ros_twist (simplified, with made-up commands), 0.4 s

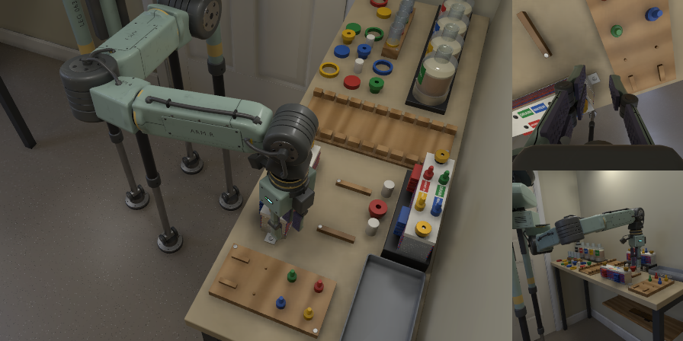R 719 -160 114, 0 0 -100, 4 -100 0, 30. Base. Camera 1058 -512 889, -48 40 -78, 65 76 -1

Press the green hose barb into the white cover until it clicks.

twist: {linear: {x: 0.100, y: -0.053, z: -0.048}, angular: {x: 0.00, y: 0.01, z: 0.70}}
gripper: {position: 0.030}
cmd_vel: {linear: {x: 0.000, y: 0.000}, angular: {z: 0.000}}
